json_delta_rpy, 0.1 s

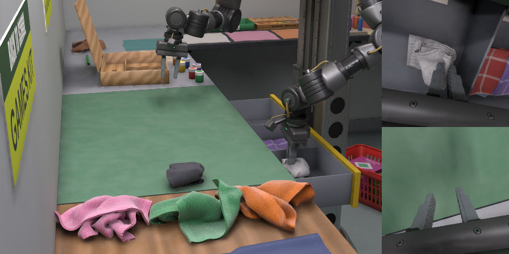R 377 -241 882, 14 -3 -99, 97 -21 14, 36. L 195 314 732, -3 -15 -99, -21 -97 15, 7. Base. Camera 1090 1719 1437, -35 -87 -34, -92 38 -1

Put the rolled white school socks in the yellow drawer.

{"left": {"position": {"x": -0.2, "y": -0.5, "z": 0.6}, "grip": 0.06}}
